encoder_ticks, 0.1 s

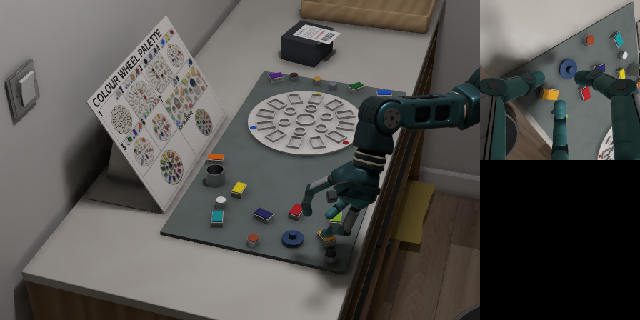R joints -43 36 66 21 -76 87, 521 399 106, 53 2 -85, 51 -81 29, 44, tips 0 -31 152, 26 15 153, -26 15 153. Torso joints 776. Base. Camera 249 1584 1121, 28 -76 -58, -94 -33 -3
1555,2455,2797,2282,1184,3039,44,0,-31,152,26,15,153,-26,15,153,776,0,0,2048

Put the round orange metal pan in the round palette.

1559,2466,2771,2287,1193,3031,44,0,-31,152,26,15,153,-26,15,153,776,24,0,2050
